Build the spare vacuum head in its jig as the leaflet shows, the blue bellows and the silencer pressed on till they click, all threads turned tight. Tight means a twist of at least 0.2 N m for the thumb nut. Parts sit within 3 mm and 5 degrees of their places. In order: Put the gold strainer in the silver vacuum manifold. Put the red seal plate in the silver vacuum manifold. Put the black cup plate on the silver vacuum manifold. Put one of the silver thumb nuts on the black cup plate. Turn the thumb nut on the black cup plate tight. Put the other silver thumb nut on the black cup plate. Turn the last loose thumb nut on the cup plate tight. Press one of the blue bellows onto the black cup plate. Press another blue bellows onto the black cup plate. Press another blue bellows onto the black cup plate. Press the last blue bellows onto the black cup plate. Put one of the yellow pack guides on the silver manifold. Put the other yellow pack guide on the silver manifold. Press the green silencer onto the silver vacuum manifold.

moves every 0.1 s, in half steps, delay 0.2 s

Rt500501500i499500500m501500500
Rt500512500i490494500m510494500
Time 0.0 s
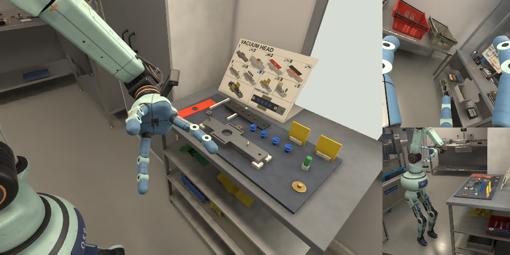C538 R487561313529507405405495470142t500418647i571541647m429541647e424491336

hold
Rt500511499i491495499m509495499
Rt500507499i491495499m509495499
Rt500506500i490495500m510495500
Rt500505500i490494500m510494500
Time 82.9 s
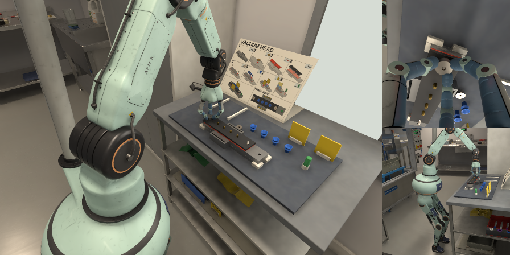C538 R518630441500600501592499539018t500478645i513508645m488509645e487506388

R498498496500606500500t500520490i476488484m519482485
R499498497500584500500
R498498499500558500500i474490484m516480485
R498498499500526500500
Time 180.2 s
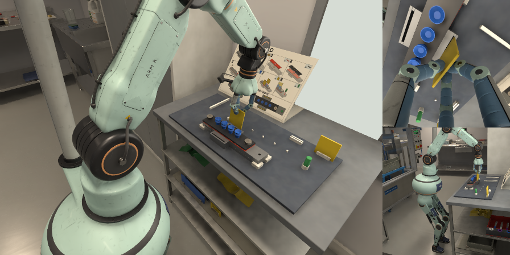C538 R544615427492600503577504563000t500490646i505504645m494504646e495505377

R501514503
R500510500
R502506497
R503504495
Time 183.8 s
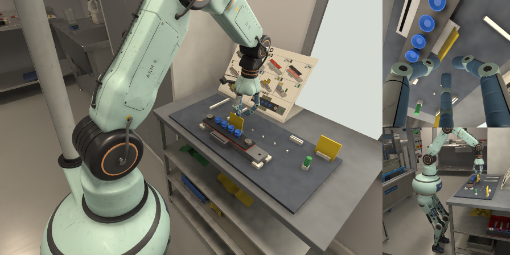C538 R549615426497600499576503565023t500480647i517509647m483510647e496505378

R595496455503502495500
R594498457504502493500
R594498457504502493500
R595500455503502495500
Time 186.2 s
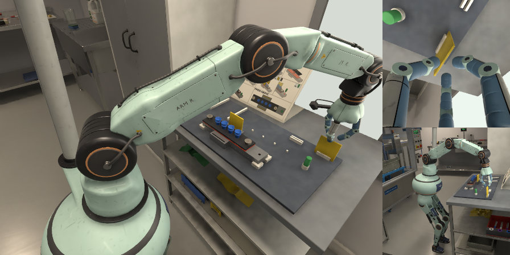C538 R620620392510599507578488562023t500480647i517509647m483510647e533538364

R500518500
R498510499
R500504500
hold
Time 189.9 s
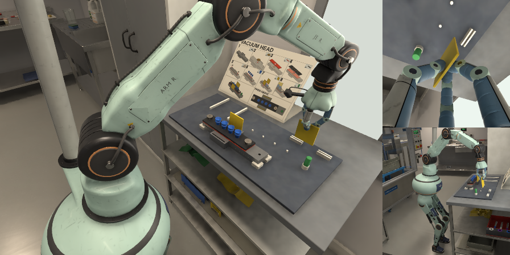C538 R595610397507600506578491562000t500491647i506505646m494505646e517517365

R395480523498500508500
R395482523498500508500
R393486522498500508500
R392488524500498509500
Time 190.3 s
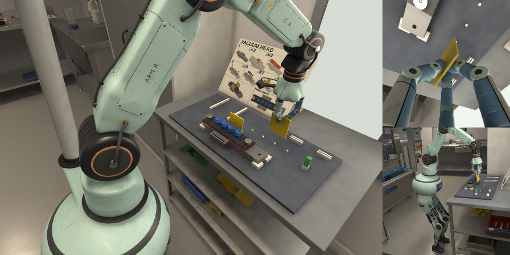C538 R575605401503600505578494562000t500491647i506505646m494505646e503504365

R394492525500498509500
R394498525498500508500
R395508523498500508500
R396518521498500508500
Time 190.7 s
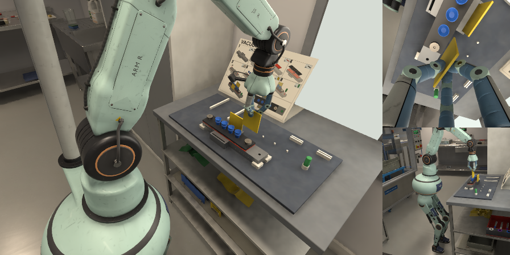C538 R549603407498600504578499563000t500491647i506505646m494505646e489496364

R413534520499500506500
R434546515500500504500t500520488i487486489m514484487
R460546510500500504500
R482538504
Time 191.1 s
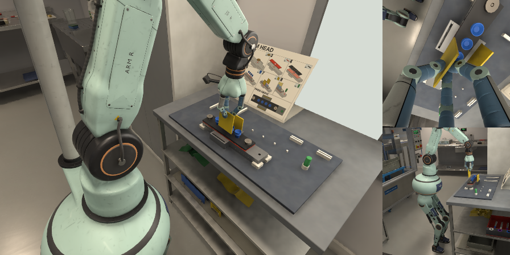C538 R529608411494600503578503562000t500491647i506505646m494505646e481493364

R496522500
hold
hold
hold
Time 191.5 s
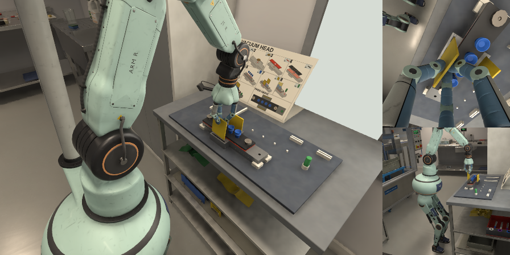C538 R525615412493600502578504562000t500491647i506505646m494505646e483494366

R502506501502498501500
R503514502503498502500
R502514501i488486490m513484488
R500510500
R501506498
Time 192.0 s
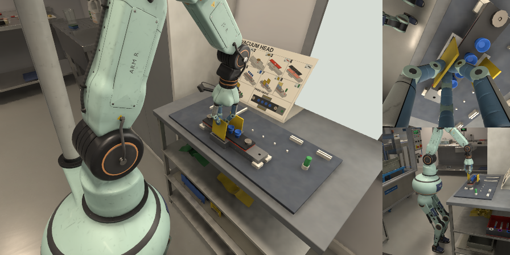C538 R525616412492600504577504563000t500491647i506505646m494505646e484495367

R503504495
R501504498497500498500
R498506503494500494500
R496508507494500494500
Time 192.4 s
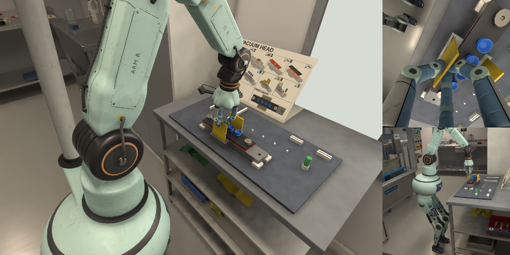C538 R525618412492600504577504563000t500491647i506505646m494504646e485495367

R494510506494500494500
hold
Rt500521487i489486491m512484488
hold
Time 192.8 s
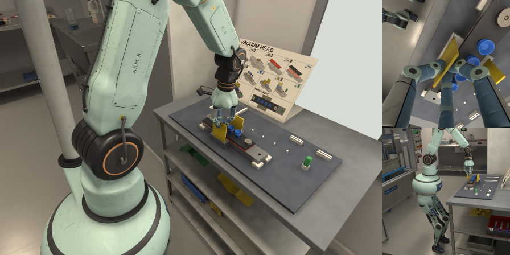C538 R525620413495600500578504563000t500490647i506505646m494504646e484496369

hold
R500508500
R500514500
R500514500
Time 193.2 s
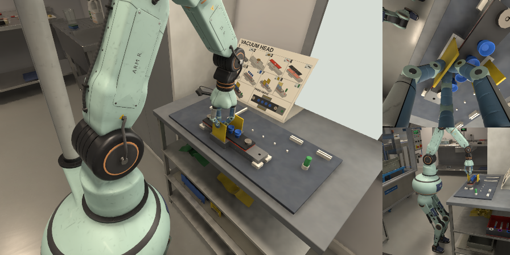C538 R525620413496600499578504563000t500490647i506505646m494504646e484496369

R500512500
R500508500
R500504500t500516491i491491494m509488492
R500502500t500506497i497496498m503496497
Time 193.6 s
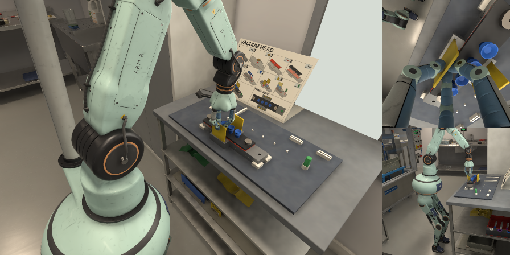C538 R525623413496600499578504563000t500490647i506505646m494504646e486497371

Rt500499500i501500500m499500500
Rt500497500i503501500m497501500
Rt500496500i505502500m496502500
Rt500494499i508504500m493503500
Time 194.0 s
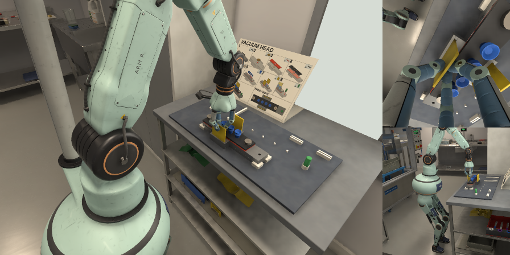C538 R525624413496600499578504563002t500489648i506505646m493505646e486497371

hold
Rt500498499i504501501
hold
R500492500
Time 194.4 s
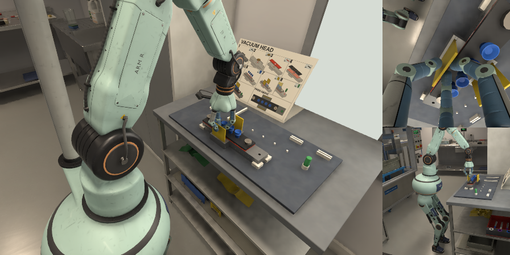C538 R525624413496600499578504563013t500484647i512508646m489507646e486497371

R500484500t500501500
R500474500
R504468498t500496500i504503500m496502500
R521470491
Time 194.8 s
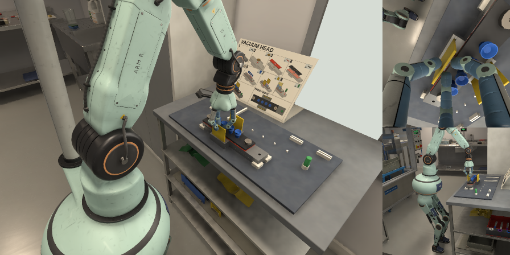C538 R525622413496600499578503563017t500483647i515508647m486509647e485496370

R543478481t500496500
R572488467
R594496457
R602504454499500497500
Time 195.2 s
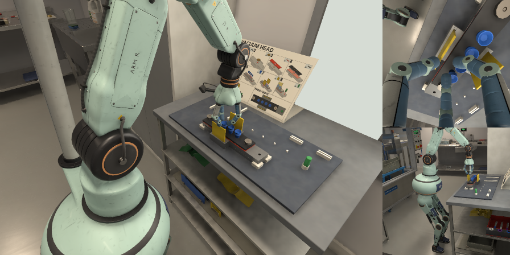C538 R528616411496600499578503563024t500480647i517510647m483510647e484495367

R605508453
R602510454499500497500
R603510453500500496500
R603512453
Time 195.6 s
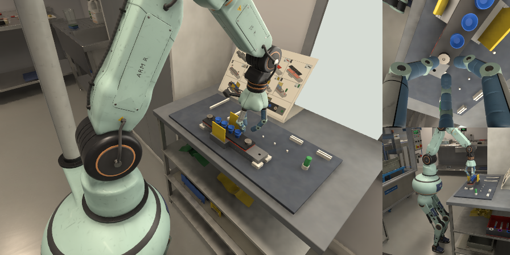C538 R550616401496600499578503563026t500479647i518511647m482511647e494499366

R602512454500502496500
R602514454
R600514453500500496500
R596516456
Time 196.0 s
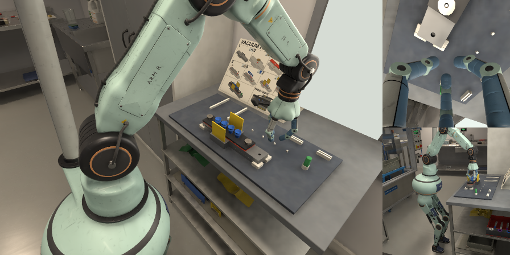C538 R573618391498600500578502563026t500479647i518511647m482511647e507507365

R587514460
R564510472
R540506482
R518504492
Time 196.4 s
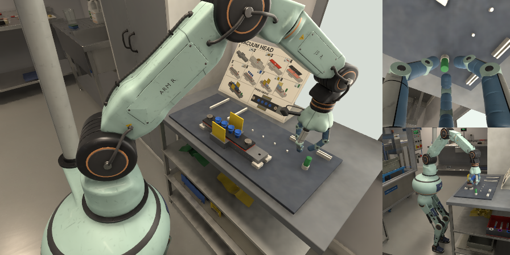C538 R593621381499600500578501563026t500479647i518511647m482511647e520518361

R505502498
R502500501501500498500
hold
hold
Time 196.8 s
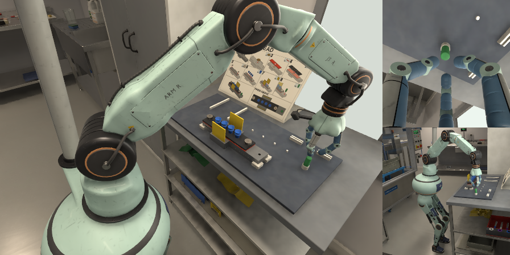C538 R599622378500600500578500563026t500479647i518511647m482511647e523521360

R496512500
R492526498
R494536499
R496538500
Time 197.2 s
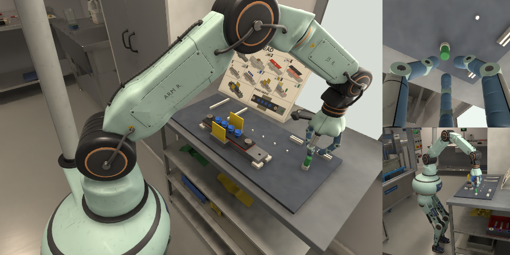C538 R598623378500600500578500563026t500479647i518511647m482511647e523521360

R498534499
R500526500
R500516500
R500510500
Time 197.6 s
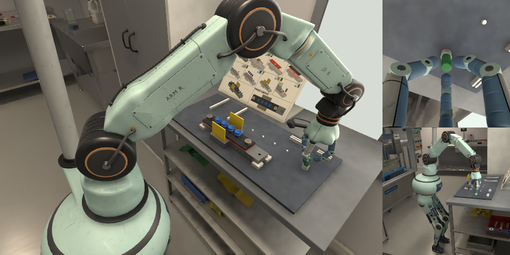C538 R597631378500600500578500563026t500479647i518511647m482511647e525524361

hold
hold
Rt500505500i495497500m504497500
hold
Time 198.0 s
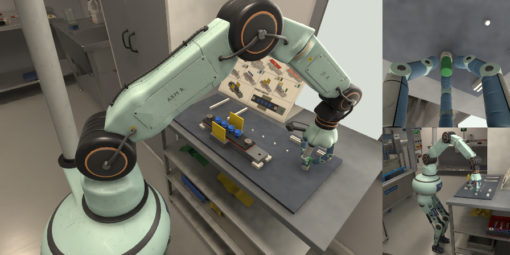C538 R598633378500600500578500563026t500479647i518511647m482511647e526525361

Rt500505500i495497500m504497500
Rt500505500i495497500m505498500
Rt500505500i495497500m505498500
Rt500501499i498498499m502499499
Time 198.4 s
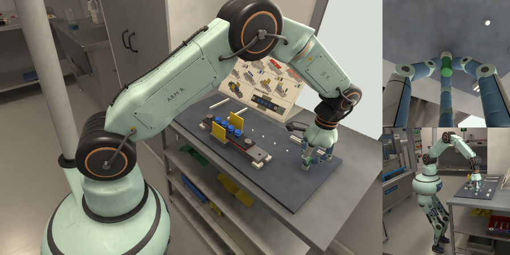C538 R598633378500600500578500563017t500484647i514509647m485508647e526525361

Rt500508495i488493492m511493493
Rt500516491i479488485m521488486
Rt500521487i474485480m526485481
Rt500521488i475486482m525486482
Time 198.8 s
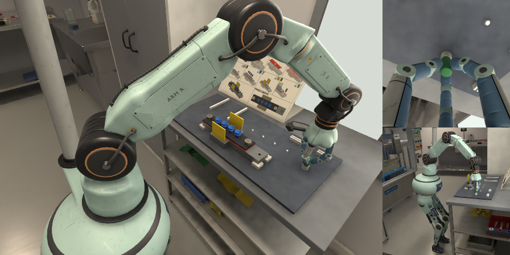C538 R598633378500600500578500563013t500485646i512507647m487507646e525525361

hold
Rm525486482
Rt500519489
hold
R500494500
R500486500
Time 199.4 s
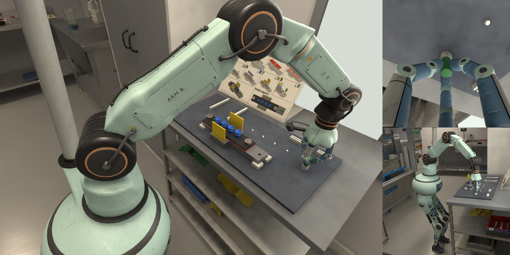C538 R598633378500600500578500563011t500486646i511507646m487507646e526525361

R500478500
R496472502
R475472507
R452474512498500499500
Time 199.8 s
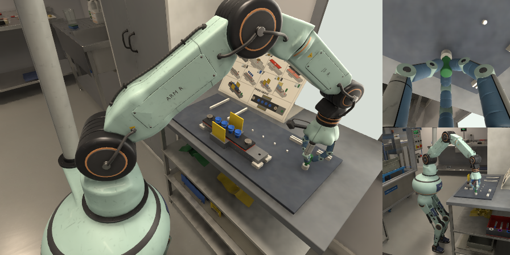C538 R597630378500600500578500563011t500486646i511507646m487507646e525523361

R426476520
R406480525499502497500
R398486525
R398490525500500500500
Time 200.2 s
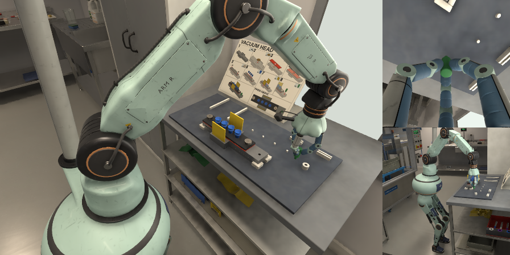C538 R585624382501600500578499562011t500486646i511507646m487507646e517515362

R403496525
R416502522500500500500
R446506513
R474508506
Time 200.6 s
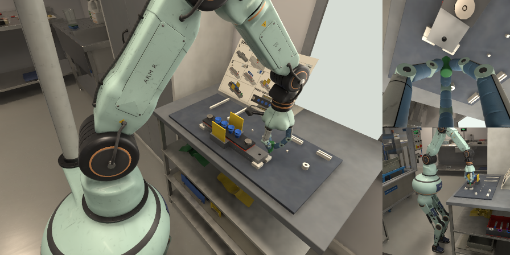C538 R564623387503600500578498562011t500486646i511507646m487507646e503503363

hold
hold
R500500500
hold
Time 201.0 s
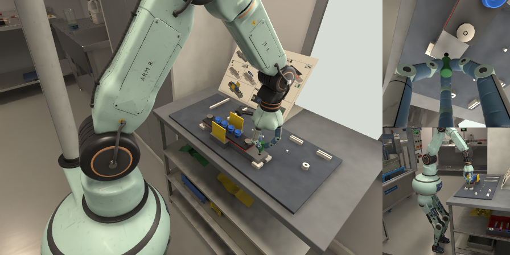C538 R559624388503600500578498562011t500486646i511507646m487507646e499501364

hold
R502506501
R502512501
R500514500
R500512500
R500510500
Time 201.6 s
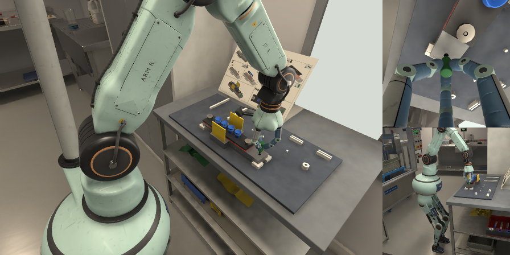C538 R559625388503600500578498562011t500486646i511507646m487507646e500502364

R500508500
hold
R500502500
hold
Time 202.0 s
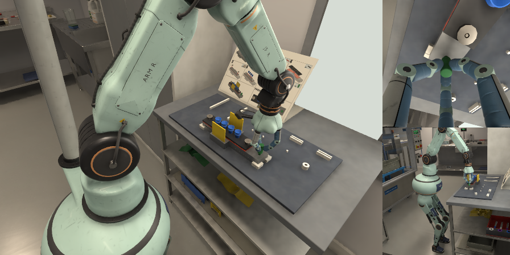C538 R559627388503600500578498562011t500486646i511507646m487507646e501503364

hold
R500510500
R500520500
R500522500m526486481
R498516499
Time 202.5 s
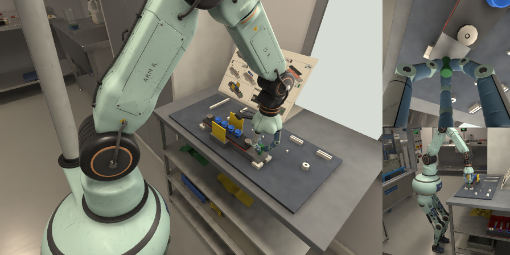C538 R559629388503600500578498562011t500486646i511507646m487507646e502503365

R498518499
R499518502
Rt500519489m525486482
hold
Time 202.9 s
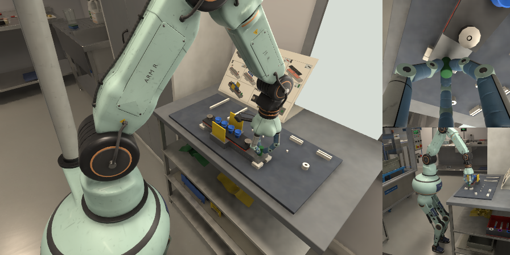C538 R559630388503600500578497562011t500487645i511507645m487507646e503504365

R500508500
R500500500
R500496500
R500492500
hold
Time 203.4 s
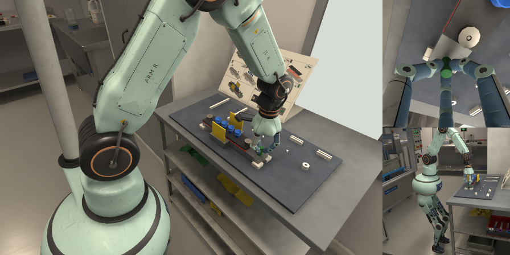C538 R559630388503600500578498562011t500487645i511507646m487507646e502504365

hold
Rt500515492i481488487m520489487
Rt500505498i493496497m507496497
Rt500499500i501501500m499501500
Rt500497500i503502500m497502500
Rt500497499i503502499m497502499
hold
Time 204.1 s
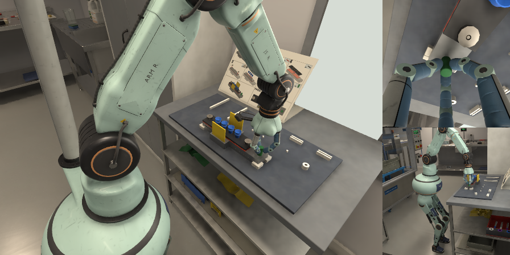C538 R559630388503600500578498562014t500485646i512508647m486507647e502504365

Ri502501500
Rt500498501i502501501m499501501
R498498499t500498501i502501501
R498492499t500498501
R500484500
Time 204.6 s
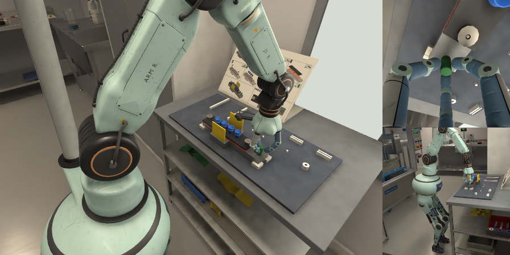C538 R559629388503600500578498562021t500482646i516509646m483509646e502503365

R502474501i501500500m500501500
R501466498t500494500i506503500m495503500
R498462478500498496500t500487500i512506500m489507500
R499458458501498489500
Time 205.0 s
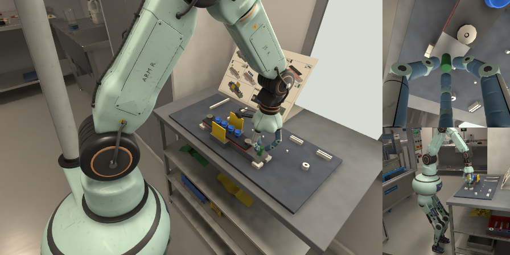C538 R559626388503600500578498562023t500480646i517510647m483510647e500502364

R497450432504500481500
R499448412506500473500i503502500
R498450407507500472500
R497458416505500475500
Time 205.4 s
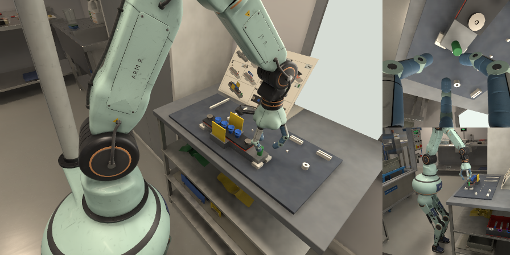C538 R559618382508600501578493563046t500469646i527515647m474515647e491495358

R501468438503500483500
R501482462
R501492482499500497500
hold
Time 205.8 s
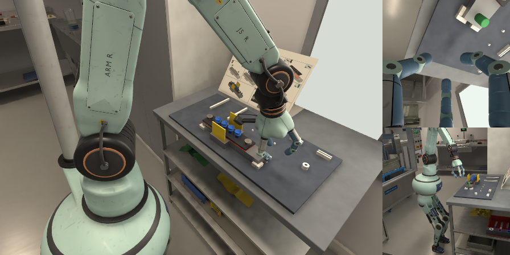C538 R559607362528596506574474562049t500467646i529516647m472517647e477489350

hold
hold
hold
hold
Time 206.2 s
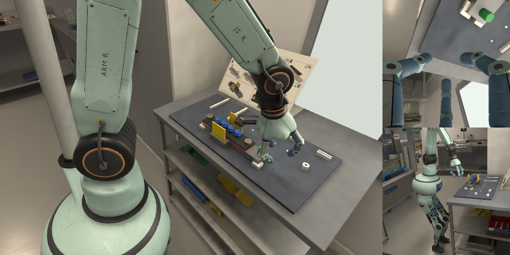C538 R559606360530595506574473562049t500467646i529516647m472517647e476488349

hold
hold
hold
hold
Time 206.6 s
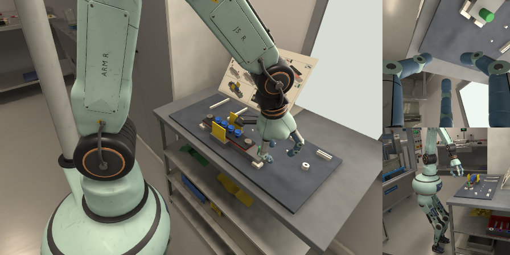C538 R559606360530595506574473562049t500467646i529516647m472517647e476488349

hold
hold
hold
hold
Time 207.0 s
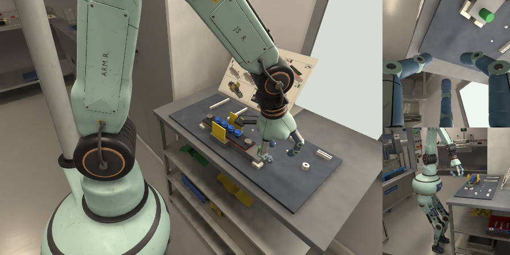C538 R559606360530595506574473562049t500467646i529516647m472517647e476488349

done
